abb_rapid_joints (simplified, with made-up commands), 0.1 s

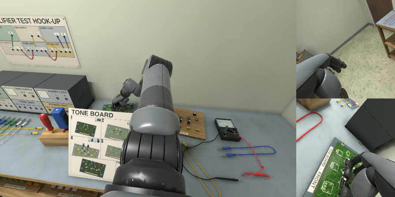R joints 1 104 -68 67 18 30 79, 334 -749 21, -10 -9 -99, 99 -5 -9, 12, tips 17 26 107, 26 65 109, 6 43 69, -13 40 62. L joints 55 74 -21 121 72 -96 51, 556 242 384, 0 0 -100, -100 0 0, 96, tips 17 13 122, 29 -106 123, 6 -107 125, -18 -107 121. Torso joints 686. Base. Head -83 35. Camera 61 -87 608, 10 -81 -58, -99 -12 0
T_ROB_R: MoveAbsJ [0.6,104.4,-68.2,67.4,18.5,30.3,79.3], v10, fine, tool0;
T_ROB_R: g_MoveTo 11.6;
T_ROB_R: Set_thumb [17.1,26.1,107.4];
T_ROB_R: Set_index [25.6,64.8,108.7];
T_ROB_R: Set_middle [5.6,43.5,69.4];
T_ROB_R: Set_ring [-13.2,40.4,62.0];
T_ROB_L: MoveAbsJ [55.1,73.7,-21.5,121.2,72.0,-96.0,51.2], v10, fine, tool0;
T_ROB_L: g_MoveTo 96.0;
T_ROB_L: Set_thumb [16.9,12.7,121.9];
T_ROB_L: Set_index [29.1,-106.0,123.5];
T_ROB_L: Set_middle [5.6,-106.9,124.6];
T_ROB_L: Set_ring [-18.0,-107.0,121.0];
Set_torso [686.1];
Set_base [0.0,0.0,0.0];
Set_head [-83.1,35.5];

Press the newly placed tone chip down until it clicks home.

T_ROB_R: g_MoveTo 11.5;
T_ROB_R: Set_thumb [17.3,26.4,107.4];
T_ROB_R: Set_index [25.5,65.9,108.7];
T_ROB_R: Set_middle [5.6,43.1,73.4];
T_ROB_R: Set_ring [-13.3,40.3,65.4];
Set_head [-82.9,35.5];
